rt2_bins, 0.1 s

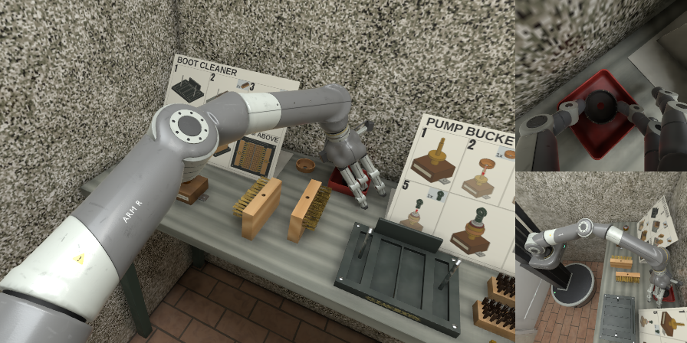R 902 -162 29, 35 -32 -88, -65 -76 2, 53, tips 0 -39 176, 30 94 176, 0 37 178, -30 97 176. Base. Camera 106 -239 586, 72 35 -60, 47 -88 6

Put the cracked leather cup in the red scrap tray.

0 128 128 128 128 128 128 164 128 124 129 128 128 128 128 134 129 128 130 128 128 128 128
